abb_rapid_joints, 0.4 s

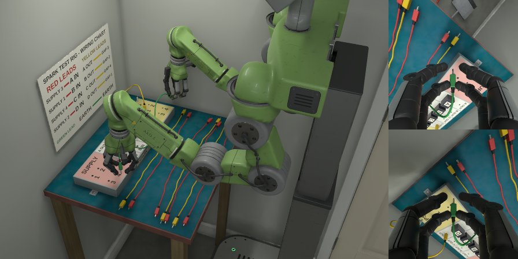R joints 8 -23 90 54 69 -156 -84, 484 -245 130, 9 1 -100, -81 58 -7, 18, tips 18 -17 146, 18 17 146, -18 11 144, -18 -11 144. L joints 1 -24 90 55 68 -157 -77, 483 202 131, 9 0 -100, 81 59 7, 19, tips 18 17 146, 18 -17 146, -18 -12 145, -18 11 144. Torso joints 706. Base. Camera -69 1014 1092, 27 -72 -64, -93 -36 2
T_ROB_R: MoveAbsJ [7.6,-23.3,90.3,53.9,68.7,-156.3,-84.3], vmax, fine, tool0;
T_ROB_R: g_MoveTo 18.4;
T_ROB_R: Set_thumb [18.4,-17.1,146.4];
T_ROB_R: Set_index [18.4,17.3,146.4];
T_ROB_R: Set_middle [-18.4,11.4,144.5];
T_ROB_R: Set_ring [-18.4,-11.4,144.1];
T_ROB_L: MoveAbsJ [0.7,-24.2,90.5,55.1,68.4,-157.3,-76.5], vmax, fine, tool0;
T_ROB_L: g_MoveTo 18.8;
T_ROB_L: Set_thumb [18.4,17.4,146.5];
T_ROB_L: Set_index [18.4,-17.4,146.3];
T_ROB_L: Set_middle [-18.4,-11.7,145.0];
T_ROB_L: Set_ring [-18.4,11.2,143.7];
Set_torso [705.8];
Set_base [0.0,0.0,0.0];

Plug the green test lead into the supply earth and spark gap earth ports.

T_ROB_R: MoveAbsJ [8.5,-21.3,78.7,65.3,65.8,-133.8,-82.8], vmax, fine, tool0;
T_ROB_R: g_MoveTo 18.7;
T_ROB_R: Set_thumb [18.4,-17.2,146.4];
T_ROB_R: Set_index [18.4,18.0,146.2];
T_ROB_R: Set_middle [-18.4,-3.2,137.7];
T_ROB_R: Set_ring [-18.4,3.0,137.5];
T_ROB_L: MoveAbsJ [1.0,-23.7,82.2,63.5,61.2,-131.3,-77.8], vmax, fine, tool0;
T_ROB_L: g_MoveTo 18.9;
T_ROB_L: Set_thumb [18.4,17.6,146.5];
T_ROB_L: Set_index [18.4,-17.6,146.4];
T_ROB_L: Set_middle [-18.4,3.1,138.2];
T_ROB_L: Set_ring [-18.4,-3.2,137.3];
Set_torso [701.6];
Set_base [0.1,0.0,0.0];
